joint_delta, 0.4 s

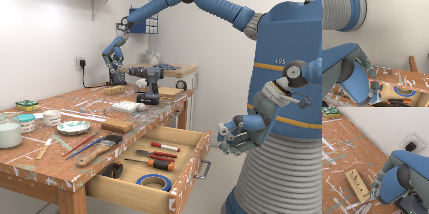R joints 128 39 -13 59 -3 -41 -12, 711 -764 249, -21 20 -96, 87 -41 -28, 0, tips 27 62 197, 30 88 199, 11 72 102, -18 69 90. L joints 79 64 80 124 59 42 64, 637 229 147, 86 -34 -38, 47 25 85, 4, tips 30 -54 176, 32 -97 179, 11 -70 119, -18 -64 106. Torso joints 216. Camera 1142 853 480, -41 -87 -27, -91 41 3

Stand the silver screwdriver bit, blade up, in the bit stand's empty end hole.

R495501501511500526498500t502510497i502490497m500500500r500499501 L330547500467138291482501t500500500i500501500m500500499r500500500
